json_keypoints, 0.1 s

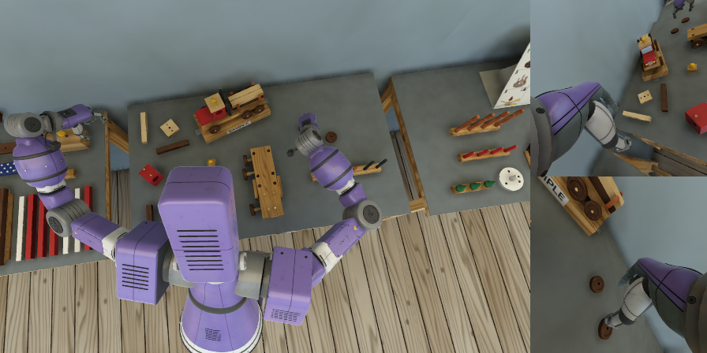R 612 -223 97, 18 -40 -90, 90 43 -1, 41, tips 15 8 125, 15 86 126, 6 43 75, -10 40 66. L 444 520 237, 0 0 -100, -88 47 0, 38, tips 15 -10 124, 15 -82 125, 7 -43 74, -10 -40 66. Base. Camera 127 -119 1181, 24 4 -97, 15 -99 0
{"right": {"points": [590.0, -174.8, 205.0, 584.5, -236.1, 97.6, 639.7, -210.0, 97.2], "thumb": [15.3, 8.4, 124.8], "index": [15.2, 85.5, 125.8], "middle": [6.2, 43.5, 74.6], "ring": [-10.1, 40.1, 66.0]}, "left": {"points": [444.0, 520.2, 357.4, 418.9, 533.5, 237.3, 469.5, 506.2, 237.5], "thumb": [15.2, -10.2, 124.3], "index": [14.6, -82.2, 125.2], "middle": [6.5, -43.2, 73.7], "ring": [-9.9, -40.1, 66.1]}, "base": [0.0, 0.0, 0.000]}

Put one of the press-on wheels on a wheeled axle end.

{"right": {"points": [607.9, -134.9, 171.4, 605.7, -205.1, 69.4, 661.5, -180.0, 69.3], "thumb": [15.3, 8.1, 124.8], "index": [15.2, 85.7, 125.8], "middle": [6.2, 43.5, 74.7], "ring": [-10.1, 40.0, 65.3]}, "left": {"points": [443.9, 520.4, 357.3, 418.8, 533.6, 237.2, 469.6, 506.2, 237.4], "thumb": [15.1, -10.3, 124.3], "index": [14.7, -82.4, 125.2], "middle": [6.5, -43.2, 73.8], "ring": [-9.9, -40.1, 65.6]}, "base": [0.0, -0.3, 0.000]}
